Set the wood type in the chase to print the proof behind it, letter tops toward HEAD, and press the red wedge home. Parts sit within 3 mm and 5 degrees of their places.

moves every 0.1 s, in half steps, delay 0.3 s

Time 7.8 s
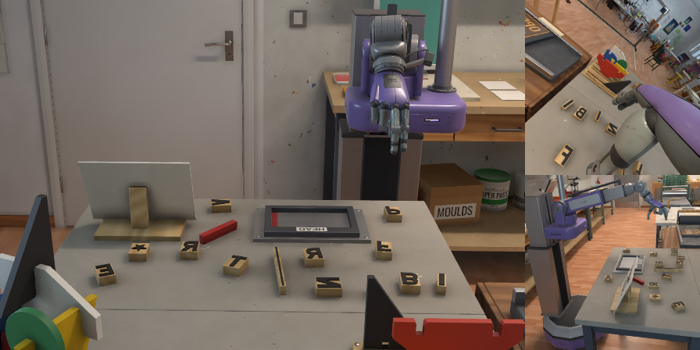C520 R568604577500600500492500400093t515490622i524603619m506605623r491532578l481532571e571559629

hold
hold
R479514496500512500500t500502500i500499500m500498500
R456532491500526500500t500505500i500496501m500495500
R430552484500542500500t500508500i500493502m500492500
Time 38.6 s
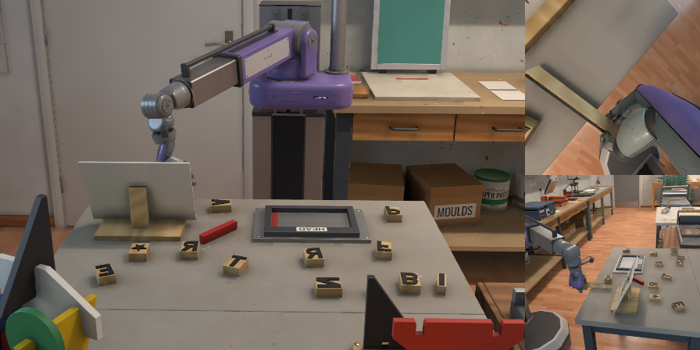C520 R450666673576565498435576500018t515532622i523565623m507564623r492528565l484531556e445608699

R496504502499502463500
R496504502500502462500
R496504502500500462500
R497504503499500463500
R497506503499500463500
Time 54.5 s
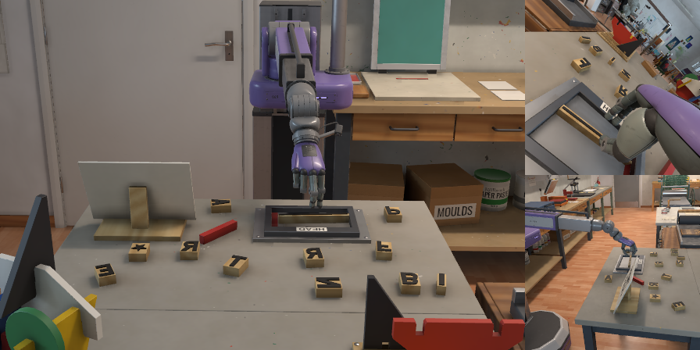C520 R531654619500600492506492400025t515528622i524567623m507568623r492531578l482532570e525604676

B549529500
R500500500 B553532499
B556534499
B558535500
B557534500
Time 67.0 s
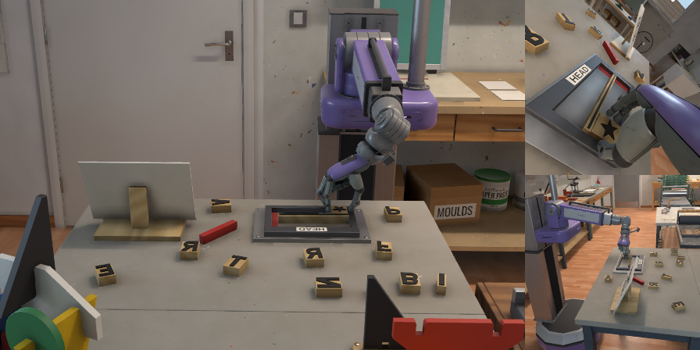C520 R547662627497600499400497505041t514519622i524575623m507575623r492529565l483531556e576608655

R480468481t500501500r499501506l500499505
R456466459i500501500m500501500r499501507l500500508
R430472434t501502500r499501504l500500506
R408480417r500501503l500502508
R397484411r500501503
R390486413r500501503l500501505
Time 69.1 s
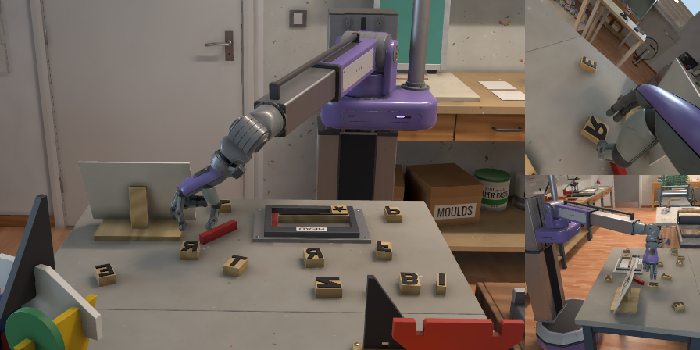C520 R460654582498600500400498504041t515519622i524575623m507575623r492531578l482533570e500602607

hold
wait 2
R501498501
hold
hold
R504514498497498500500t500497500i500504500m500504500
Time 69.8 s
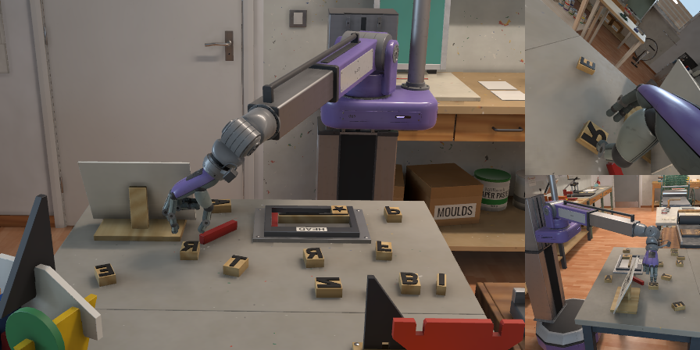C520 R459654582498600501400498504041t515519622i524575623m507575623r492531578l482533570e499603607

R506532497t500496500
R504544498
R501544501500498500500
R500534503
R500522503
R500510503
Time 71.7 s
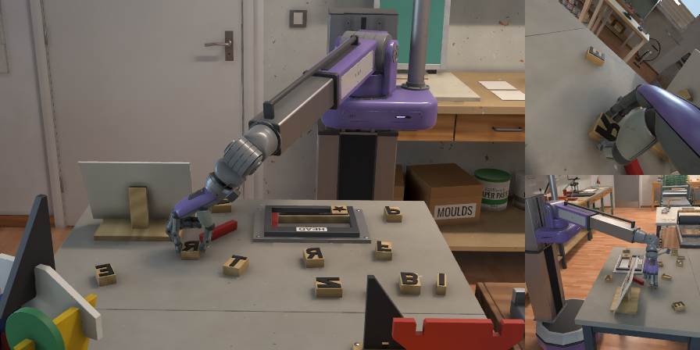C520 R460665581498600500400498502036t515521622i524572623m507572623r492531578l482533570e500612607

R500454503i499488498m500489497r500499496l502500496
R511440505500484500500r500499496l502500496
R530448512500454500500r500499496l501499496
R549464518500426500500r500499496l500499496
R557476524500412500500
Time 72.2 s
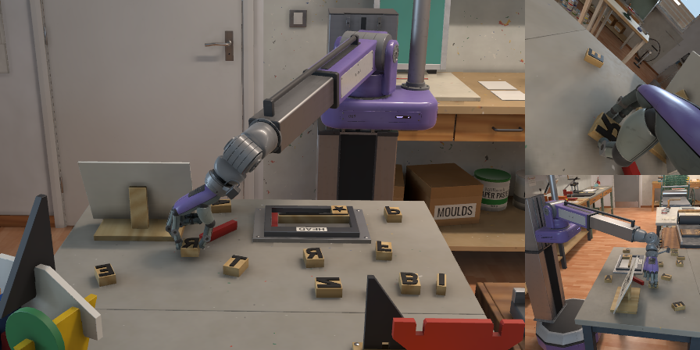C520 R460662581498600499400498502033t515523621i523571623m506571622r492530574l483531565e500609607

R563484526499408501500r500499496l500500497
R563488529497406500500r500499496
R563490532499406499500
R565490533499406499500r500500497l500501499
R569492537499406499500
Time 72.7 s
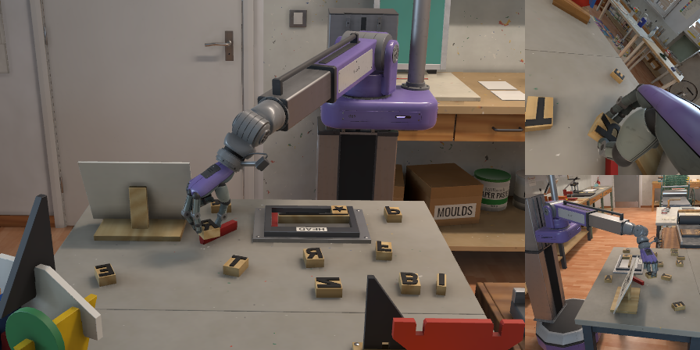C520 R470654585498600499415498448033t515523621i524570623m506570622r492529569l483530559e505602625

R571492542499406499500
R572494546499406499500t501521494r500501497l501500500
R575494549499404499500
R578498551500404497500
R581498557500404497500
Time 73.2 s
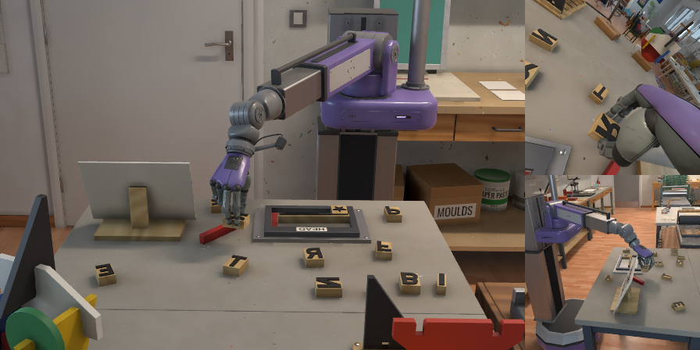C520 R487652593499600498475498403033t515523621i524570623m506570622r492528565l483531557e504600643

R583500561501406499500
R584500565501406499500
R587502568503404497500
R590504571503404497500
R587506571503410497500
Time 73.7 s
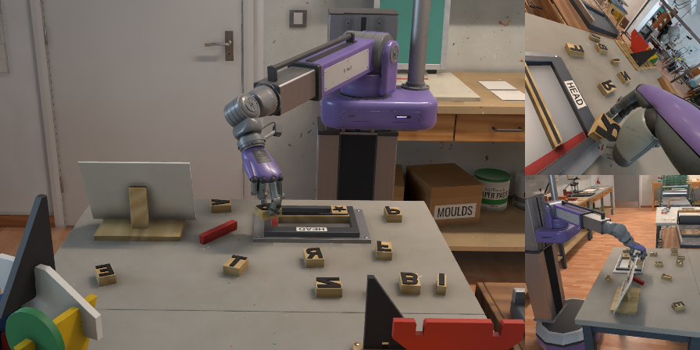C520 R505652606500600498551498414033t514523621i524570623m506570623r492529564l483531556e502600649

R578508565501420499500
R565510556503432497500
R548512542503448497500
R532510527503466497500
R515506514
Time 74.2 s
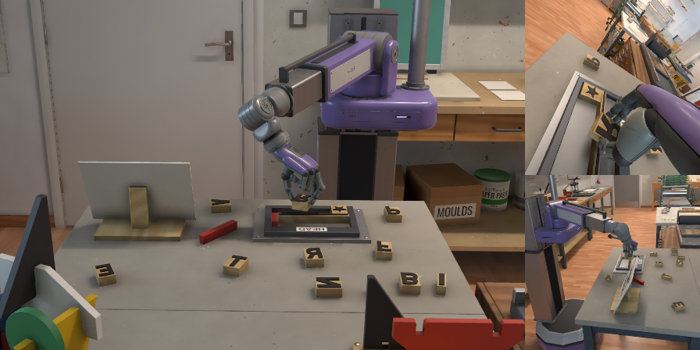C520 R526653622501600499596498472033t514523621i524570623m506570623r492529564l483531556e511601648

hold
hold
hold
hold
R502508504501502501500
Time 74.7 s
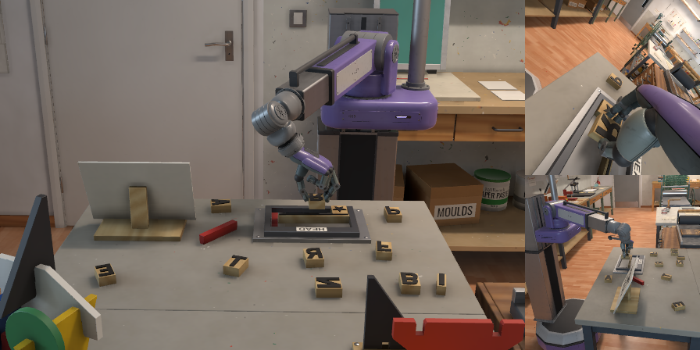C520 R533655628503600500600497497033t514523621i524570623m506570623r492529564l483531556e516603647

R502518504
R502520504
R500516500500502500500
R500516500
R500518500
R499518501
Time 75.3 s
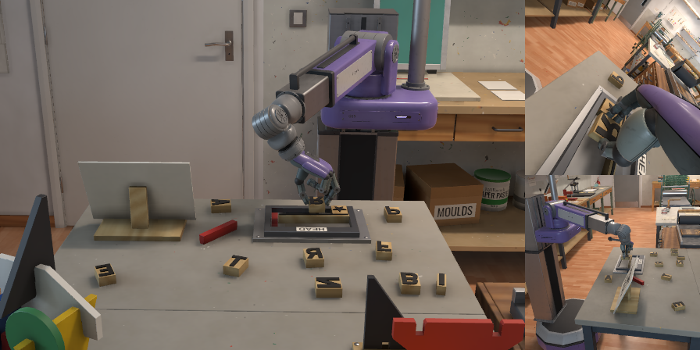C520 R533658628502600501600498496033t514523621i524570623m506570623r492529564l483531556e516606647

R499514501499500501500
R499508501
R501504501
hold
hold
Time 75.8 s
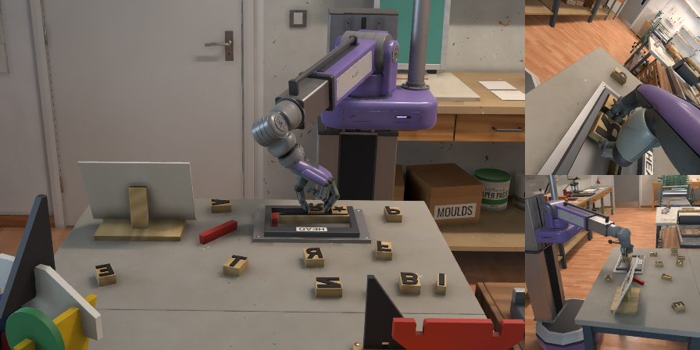C520 R533662628502600501600498495033t514523621i524570623m506570623r492529564l483531556e516609647

hold
Rt501511497i499494499m500495498r500500499
Rt499500500i500499500m500500501r500500501l500500501
Rt500499500i500501500m500501500r499500500l499500500
Rr500500499l500500499
Rt501500500i500501500m500501500r500500499l501500500
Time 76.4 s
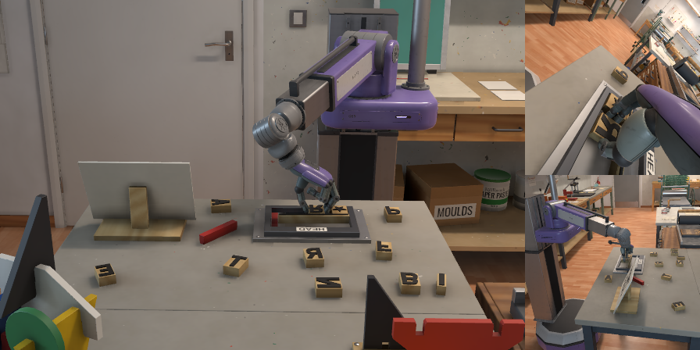C520 R533663628502600501600498495034t514522622i524570623m506571623r493529564l483531556e516609647

Rt500499500i500501500m500501500l501500500
Rt500497500i500504500m500504500
Ri500503500m500503500
Rt500499500i500503500m500503500r500500503l500500502
Rl500499505
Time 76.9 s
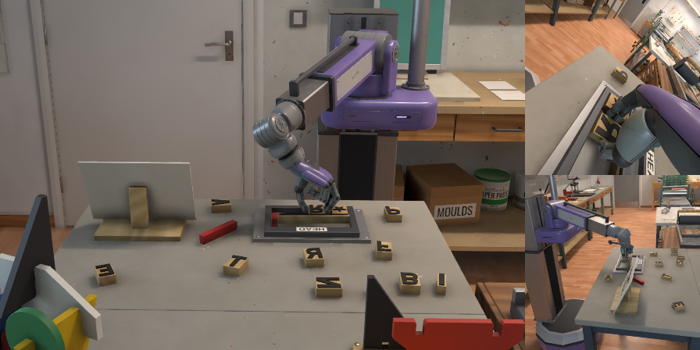C520 R533663628502600501600498495038t514520622i524572623m506573623r493529564l483531556e516609647

R497496500500498492500l500499505
R492490500499496477500r499500503l500499504
R489486498498496468500r499500503l500500505
R489488500498498468500t501500500r499500503l500502507
R500492500498500476500r500501503
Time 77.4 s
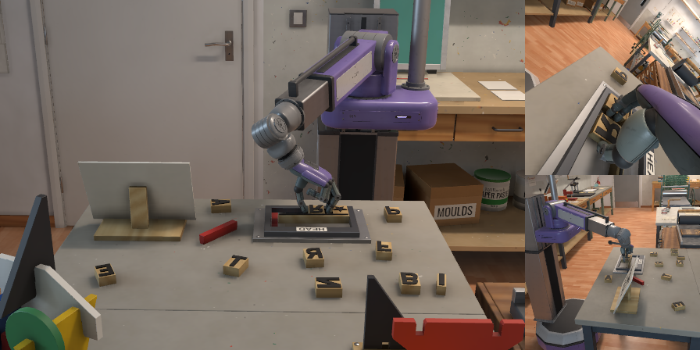C520 R533662628505600501600495496043t514518622i524576623m506576623r493529568l483530560e516609647

R514496502r500501503l500501504
R527498501i500501500r500501503l500500504
R533498500r499501503l500501504
R525498499r499501503
R516498501
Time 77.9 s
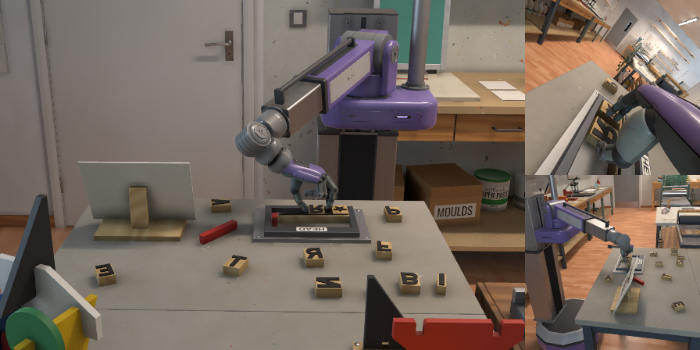C520 R535660628524597499597476497043t515518622i524576623m506576623r492530575l482531567e509613646

R507500501
hold
Rt500501500
R501498501
hold
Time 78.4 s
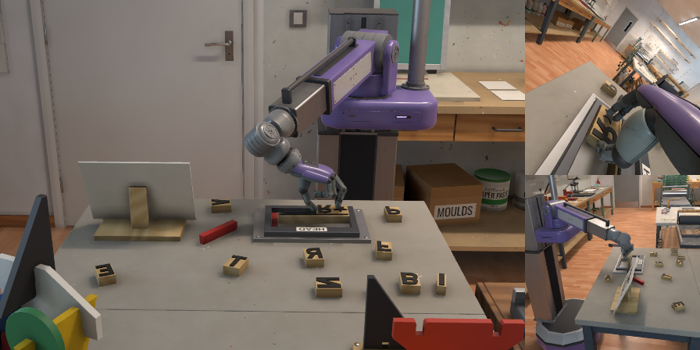C520 R538660628524597500597476497044t515518622i524577623m506576623r491531578l481532570e512613646

hold
R496496502t500502500
R496490499
R501474487501502501500
R512460467500504503500
R530458433500506506500t500499500
R546468398500510508500
R558478376500512511500
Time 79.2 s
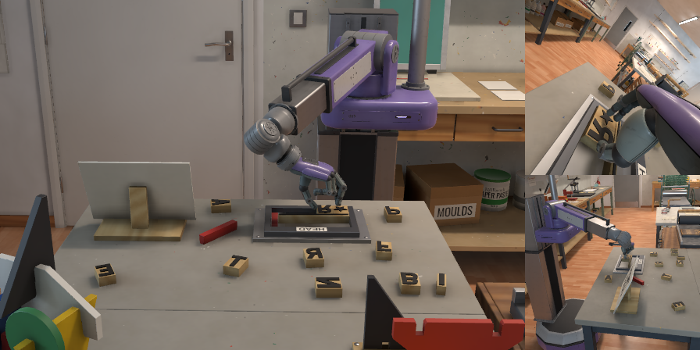C520 R538657626523597500597477496043t515519622i524577623m506576623r491531578l481532570e512612645

R560484369500512511500
R561488368499512513500
R561492365499514513500
R562498366500514511500
R560502369499514510500
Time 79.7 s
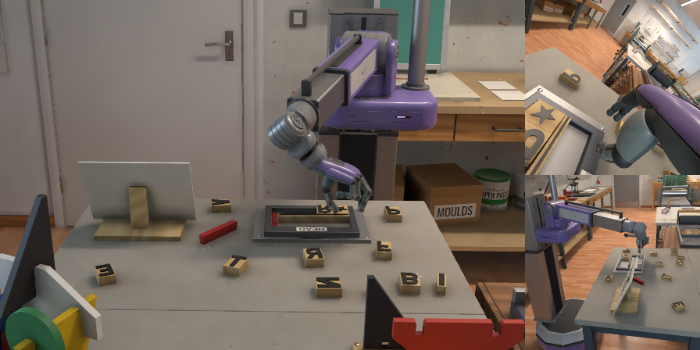C520 R550651600515599500598485488043t515518622i524577623m506576623r491531578l481532570e522604626

R556504379499512510500
R549508392499512510500
R537512420499508507500
R525514444499506504500
R512510473
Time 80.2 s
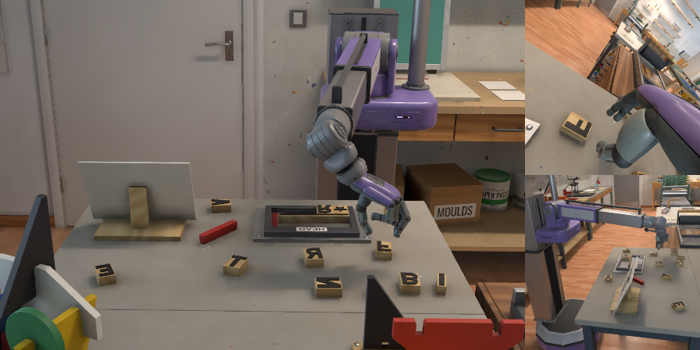C520 R565652567504600500597496477043t515518622i524577623m506576623r491531578l481532570e540601594

hold
hold
R499498501
hold
hold
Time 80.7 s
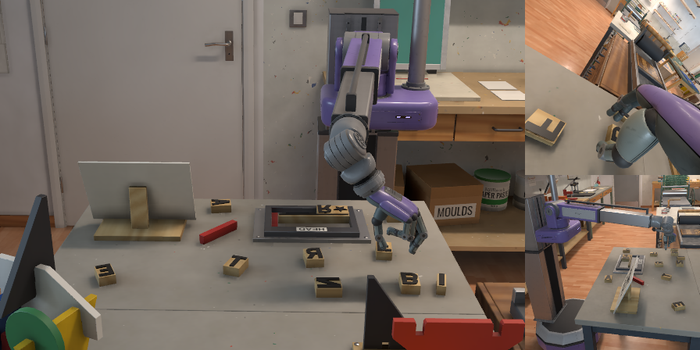C520 R568654559502600500597498475043t515518622i524577623m506576623r491531578l481532570e544603587

hold
R497498503
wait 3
B501501500
B505508500
B514520500
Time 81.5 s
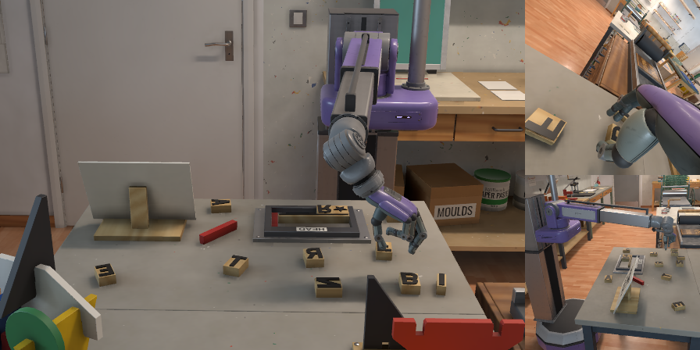C520 R568654559503600499597497475043t515518622i524577623m506576623r491531578l481532570e544603587

B523533501
B527540501
B526539501
B521531500
B513518500
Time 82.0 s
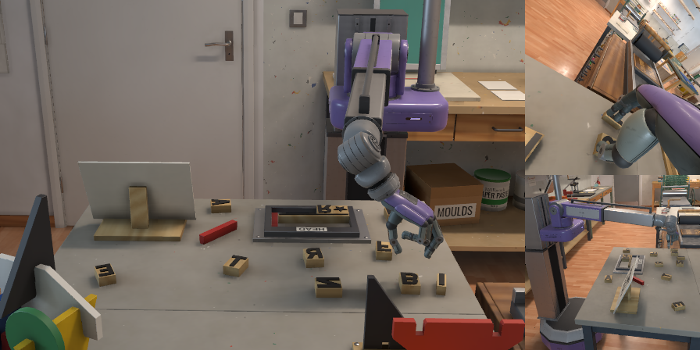C520 R580655550503600499597497475044t515518622i524577623m506576623r491531578l481532570e556603578

hold
hold
hold
hold
hold
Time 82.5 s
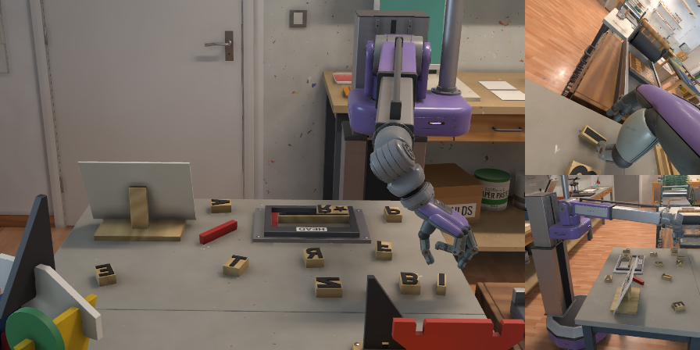C520 R588654543502600500597498475044t515518622i524577623m506576623r491531578l481532570e564602572

hold
hold
R497506503t500502500i500498500m500498500
R496516504t500505500i500495500m500495500
R496526504i500495500m500495500
R499532504t500504500i500495500m500495500
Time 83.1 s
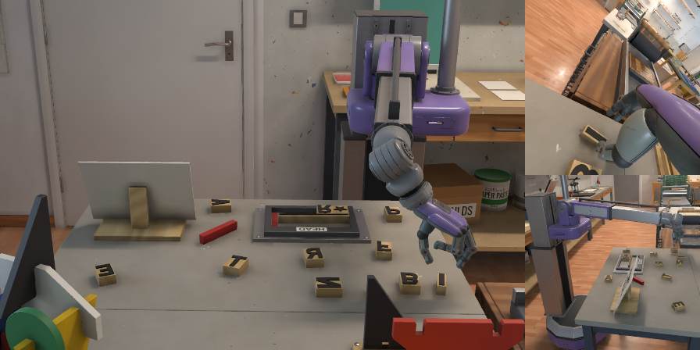C520 R588654543503600499597497475043t515518622i524577623m506576623r491531578l481532570e564603572

R499536504t500504500
R499534501t500505499i500497499m500497499r500500499l501500500
R499528501t499500500i500499500m500499500r501500500l501500501
R499520501t500501500i500499500m500499500r501500500
Rt501508498i499496500m500496499r500500498l501500499
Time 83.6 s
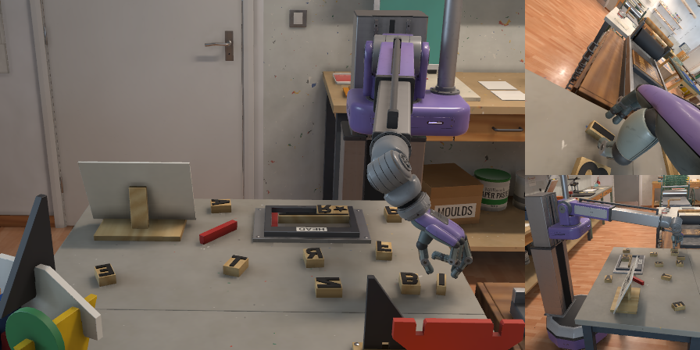C520 R588662544503600500597497475031t515524622i524570623m506570623r491531578l482532570e563610572

Rt500501500i500501500m500501500r499500500l500501500
hold
hold
Rt500502500i500496500m500497500
Rt500506500i500492500m500492500
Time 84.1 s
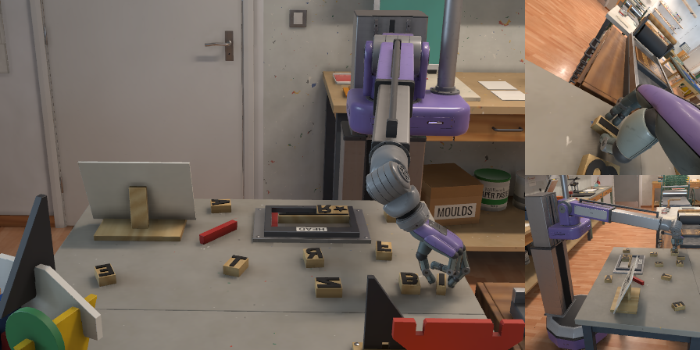C520 R587666544503600499597497475024t515529621i523568623m506568622r491531578l482532570e563612572

Rt500509500i500489499m500490500
Rt500502500i500499500m500499500r500500499l501500500
Rt501509497i499497499m500497498r500499497l501499498
Rt502518493i498493498m499493496r501499496l501499496
Rt502520492i498489497m499490496r501499496l502499496
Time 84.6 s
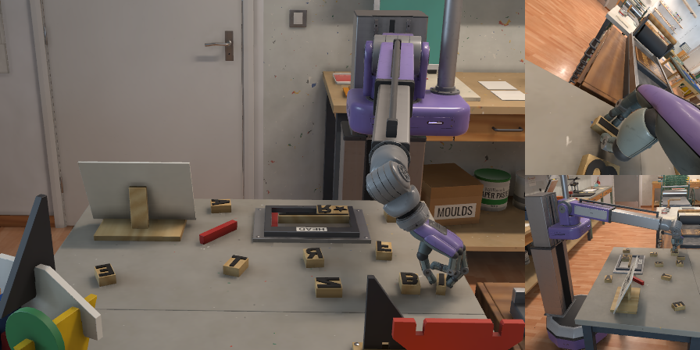C520 R587665544503600499597497475016t515532622i524562623m506562623r491531578l481533570e563612572

Rr500499496l502500496
R500484503i499488497m500490496r500499496l502500496
R500456503t502519492r500499496l501499496
R486442520i499489497r500499496l501499496
R462446552500496500500r500499496l500499496
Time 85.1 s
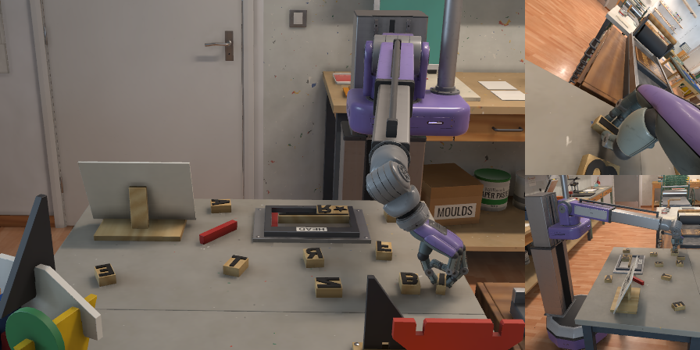C520 R587665544503600499597497475013t515534621i523562623m506562622r492530574l483531565e563612572

R438460584500494500500r500499496
R424474604500492500500r500499496l500500498
R420482611500492500500r500500496l500501498
R419488613500492500500
R419490613501492501500
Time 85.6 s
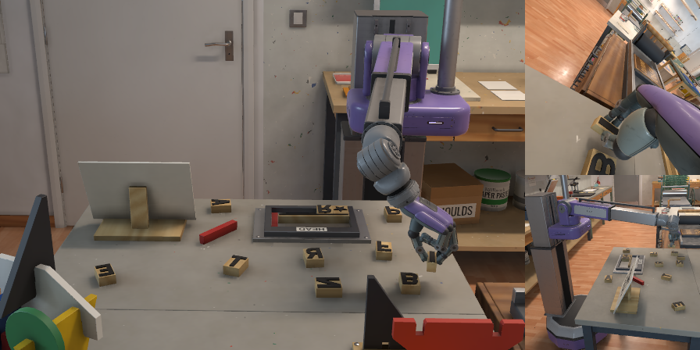C520 R580655554502600499597497477013t515534621i524562623m507562622r492528568l483530559e555602584

R419492613501490501500r500500497
R417494614503490500500
R417496614501490499500
R417498614500492500500
R419498613501492501500
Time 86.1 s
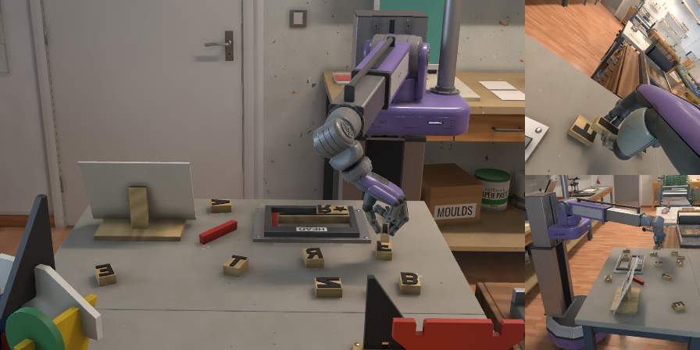C520 R560652581502600499599497484013t515534621i524562623m507562622r492528565l483531557e539601608

R419500613501492501500
R419504610503490500500
R423506606501490501500
R431508594501492501500
R443512578501494501500
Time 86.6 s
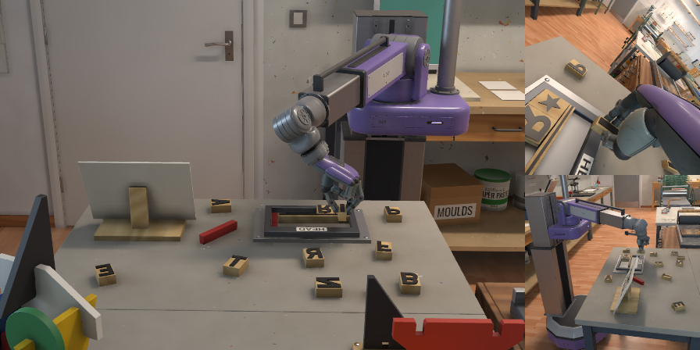C520 R543652605503600499599497490013t515534621i524562623m507562622r492528564l483531556e527600626

R457514561
R473512538
R488506519501498501500
hold
R500500500
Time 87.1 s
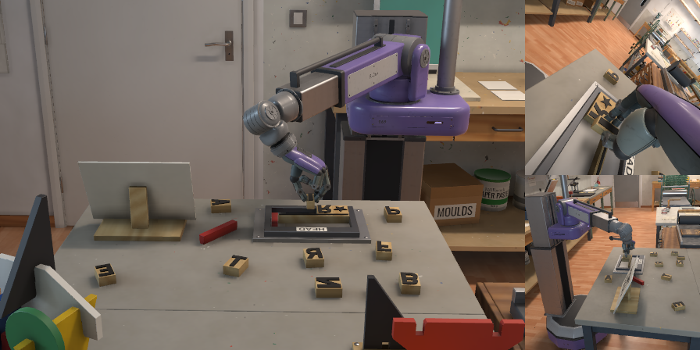C520 R528654626503600499600497496013t515534621i524562623m507562622r492528564l483531556e514602643

hold
hold
hold
hold
hold
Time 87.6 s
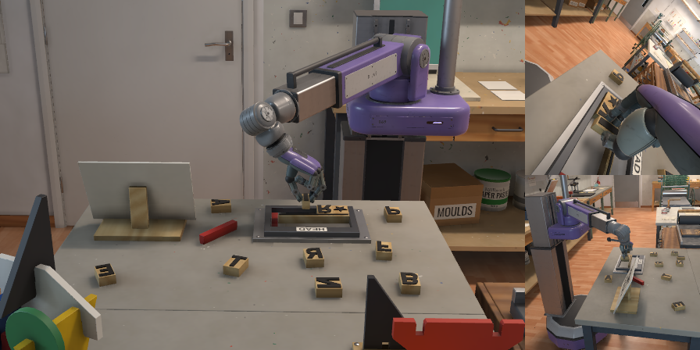C520 R526656628502600500600498497013t515534621i524562623m507562622r492528564l483531556e513603644

R501500501
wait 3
R500506500501500499500
R497514500501500496500
R497518500
R500516500501502499500
R501516501
R500518500
R500518500
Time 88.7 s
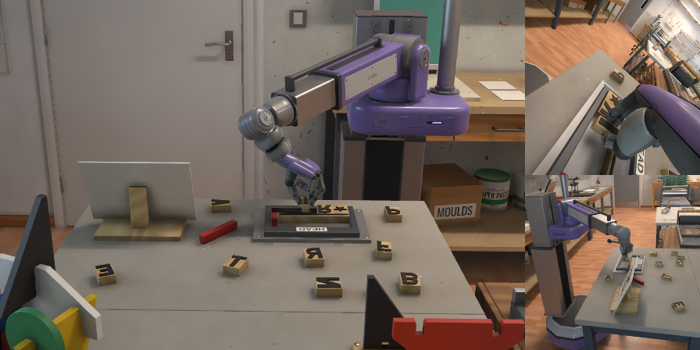C520 R526658628504600500600496497013t515534621i524562623m507562622r492528564l483531556e512606644

R500514500
R501508501
R501504501
R501502501
hold
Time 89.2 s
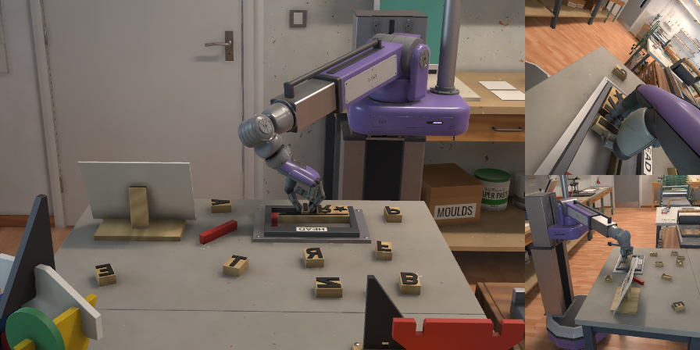C520 R526662628504600501600496496013t515534621i524562623m507562622r492528564l483531556e512609643

hold
hold
Rt502510497i499495499m499495499r500500499
Rt501500500i500501500m500501500r500500501
Rt500499500r499500500
Rr500500499
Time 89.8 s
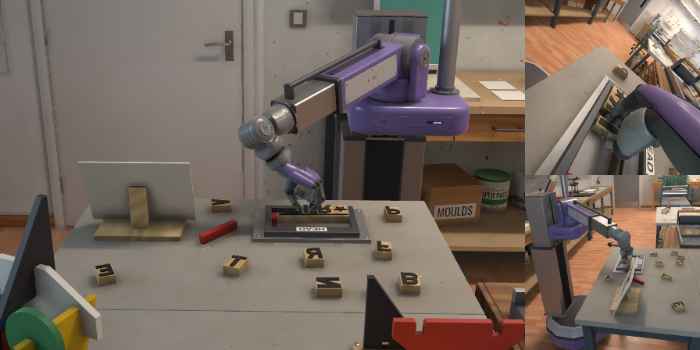C520 R526663628504600501600496496013t515534621i524562623m507562622r492528564l483531556e512610643

Rt500499500i500501500m500501500r500500499
hold
Rt500497500i500503500m500503500
Ri500502500
Rt500497500r500500503l500499504
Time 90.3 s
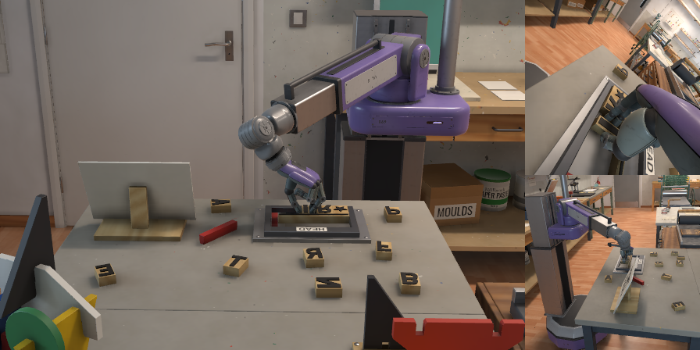C520 R526663628504600501600496496017t515532621i524564623m507564622r492528565l483531557e512610643

Rl499500505
R499494501i500501500r499502507l500499508
R499488501m500501500r499501506l500501508
R492476503500504500500l500501504
R480460506499516501500r500501503l500501503
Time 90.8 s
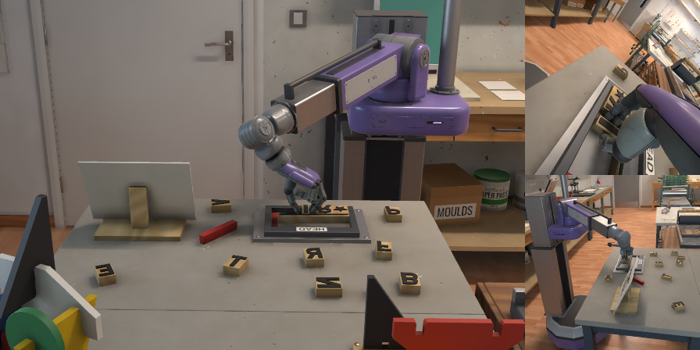C520 R526663628504600501600496496023t515529621i524566623m507567622r492528568l482531560e512610643

R454454514499538501500r500501503l500501502
R424460522499564501500r500501503l500501502
R399472529500584500500r500501503l500501502
R385480535500592500500l500501504
R378486539499596501500
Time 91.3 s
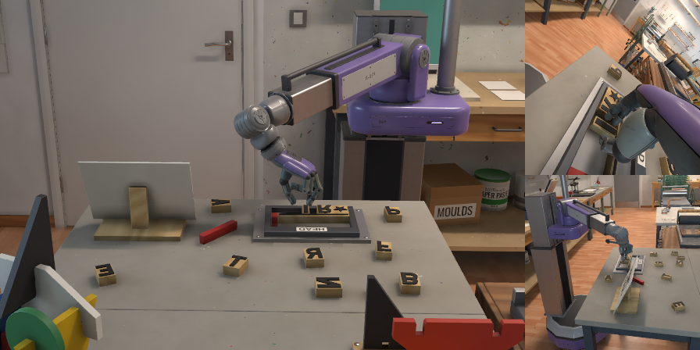C520 R520655629503600500598497479024t515529621i524567623m507568622r492530576l482532567e506603651

R374492544500598503500
R381496545500594503500
R388502546501586501500
R408510540500570503500
R432516532500552503500
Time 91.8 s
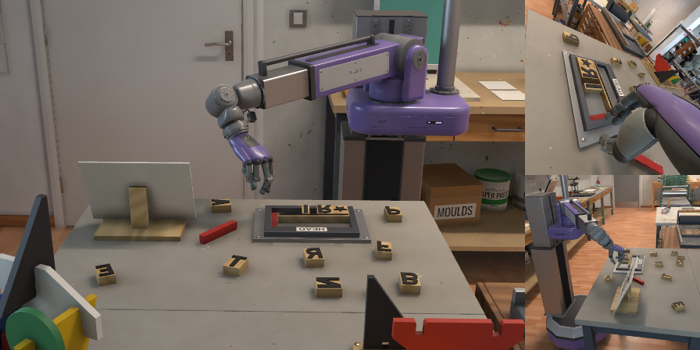C520 R492652638503600498555497417024t515528621i524567623m507568622r492531578l482532571e492600675

R460516520500534503500
R482508510
hold
hold
R501500499
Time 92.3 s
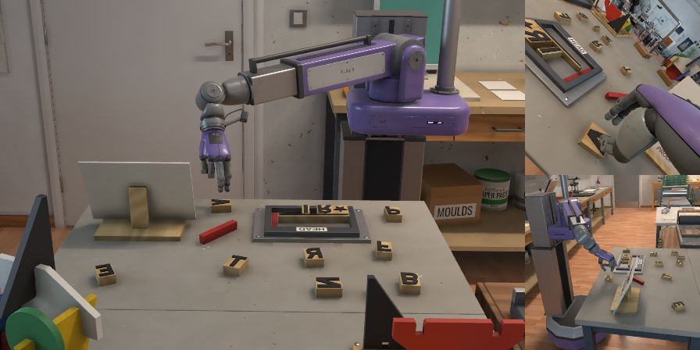C520 R474654645501600497513497401024t515528621i524567623m507568622r492531578l482532571e489602685

hold
hold
hold
R501500499
hold
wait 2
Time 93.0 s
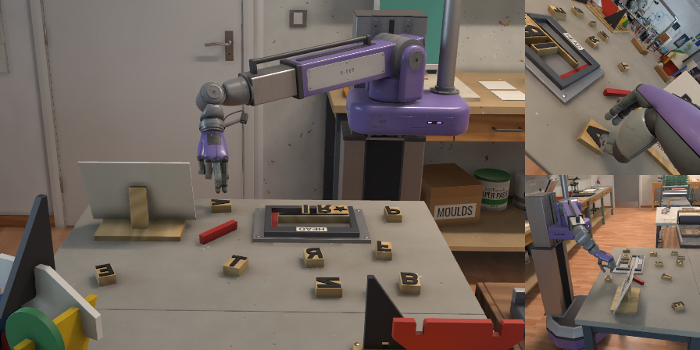C520 R473655645500600497511497401024t515528621i524567623m507568622r492531578l482532571e489602685

R501504501t500497500i500503500m499502500
R501514501t500493500i500506500m499506500
R501524501503500500500t500490500i500509500m500509500
R501532501t500489500i500511500m500511500
R503536500t500491500i500509500m500508500
R501536499i500505500
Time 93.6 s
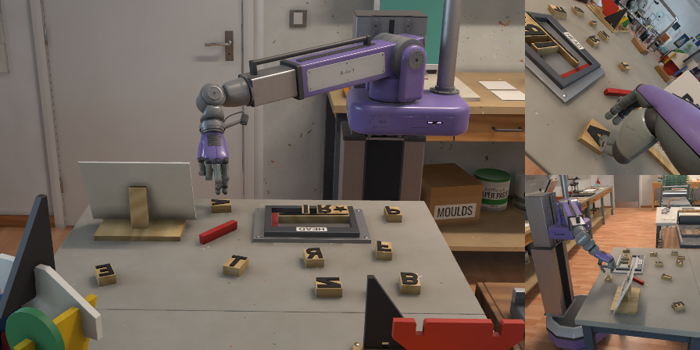C520 R474656645500600497511497401032t515524622i524571623m506571622r492531578l482532571e489604685

R500528500
R500520500
R501510501
hold
hold
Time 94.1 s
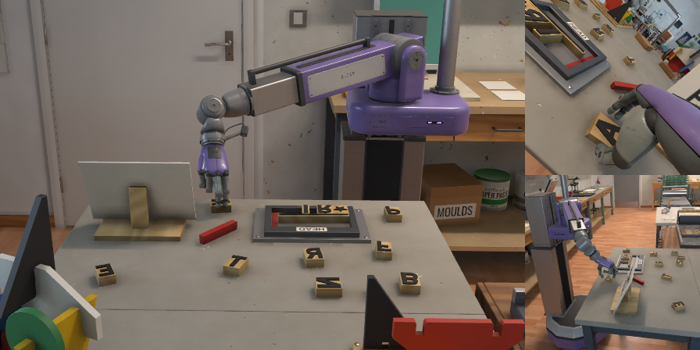C520 R474664645500600498511498401052t515514622i524581623m506581623r492531578l482532571e489610684

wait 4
R501496501
hold
R500498500
hold
hold
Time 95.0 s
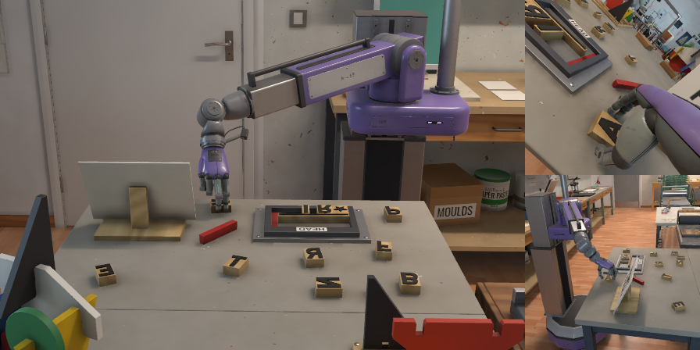C520 R474665645500600498511498401053t515514622i524581623m506581623r492531578l482532571e489611684

R500500500497500500500
hold
R500500500
hold
hold
Rt500502500i500496500m500497500
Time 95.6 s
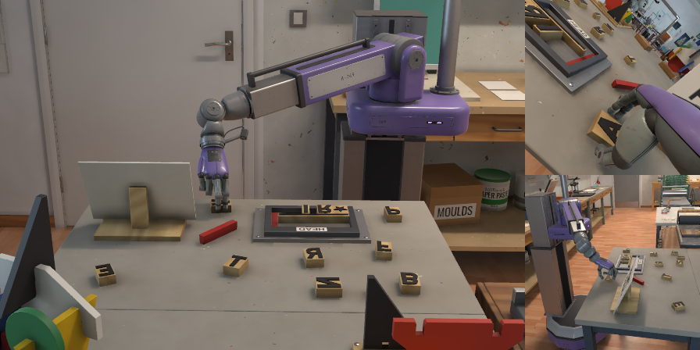C520 R473665645500600497511497401053t515514622i524581623m506581623r492531578l482532571e488611685

Rt500505500i500492500m500494500
Rt500509500i500490500m500491500
Rt500510500i500495500m500496500
Ri500496500m500496500
Rt500499500i499497500m500498500l501500500
Rt501507498i499492499m500493498r500499497l501499497
Rt502516495i499489498m500490497r500499496l501499496
